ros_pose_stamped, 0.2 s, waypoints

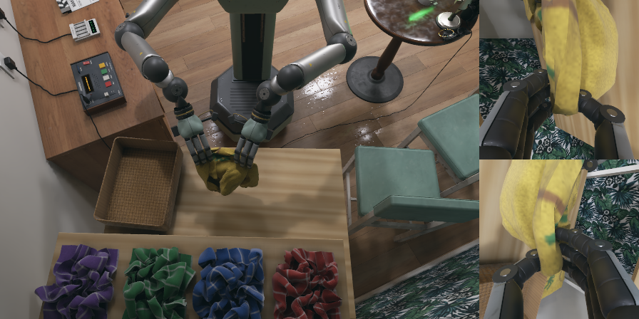R 775 -160 1012, 68 32 -66, 59 28 75, 6, tips 0 -18 146, 23 3 147, 0 5 148, -23 1 146. L 782 -24 1004, 67 -31 -67, -61 29 -74, 8, tips 0 17 145, 23 -5 147, 0 -9 148, -23 0 146. Base. Camera 1183 -5 2008, -38 -3 -93, -2 100 -3
right_pose: {position: {x: 0.7752, y: -0.1602, z: 1.0118}, orientation: {x: 0.487, y: 0.769, z: 0.349, w: 0.223}}
right_gripper: {position: 0.0059}
right_thumb: {thumb_x: 0.0000, thumb_y: -0.0184, thumb_z: 0.1456}
right_index: {index_x: 0.0230, index_y: 0.0028, index_z: 0.1470}
right_middle: {middle_x: 0.0000, middle_y: 0.0052, middle_z: 0.1480}
right_ring: {ring_x: -0.0230, ring_y: 0.0009, ring_z: 0.1458}
left_pose: {position: {x: 0.7816, y: -0.0244, z: 1.0043}, orientation: {x: -0.488, y: 0.773, z: -0.341, w: 0.218}}
left_gripper: {position: 0.0084}
left_thumb: {thumb_x: 0.0000, thumb_y: 0.0171, thumb_z: 0.1454}
left_index: {index_x: 0.0230, index_y: -0.0050, index_z: 0.1467}
left_middle: {middle_x: 0.0000, middle_y: -0.0090, middle_z: 0.1481}
left_ring: {ring_x: -0.0230, ring_y: -0.0005, ring_z: 0.1464}
base: {forward: 0.0000, left: 0.0000, turn_left: 0.000}

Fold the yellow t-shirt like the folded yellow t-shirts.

right_pose: {position: {x: 0.7796, y: -0.1618, z: 1.0107}, orientation: {x: 0.493, y: 0.778, z: 0.327, w: 0.213}}
right_gripper: {position: 0.0000}
right_thumb: {thumb_x: 0.0000, thumb_y: -0.0034, thumb_z: 0.1401}
right_index: {index_x: 0.0230, index_y: -0.0042, index_z: 0.1439}
right_middle: {middle_x: 0.0000, middle_y: -0.0055, middle_z: 0.1437}
right_ring: {ring_x: -0.0230, ring_y: -0.0039, ring_z: 0.1435}
left_pose: {position: {x: 0.7861, y: -0.0230, z: 1.0036}, orientation: {x: -0.492, y: 0.781, z: -0.321, w: 0.211}}
left_gripper: {position: 0.0000}
left_thumb: {thumb_x: 0.0000, thumb_y: 0.0019, thumb_z: 0.1393}
left_index: {index_x: 0.0230, index_y: 0.0021, index_z: 0.1434}
left_middle: {middle_x: 0.0000, middle_y: 0.0026, middle_z: 0.1434}
left_ring: {ring_x: -0.0230, ring_y: 0.0062, ring_z: 0.1430}
base: {forward: -0.0001, left: -0.0001, turn_left: 0.000}
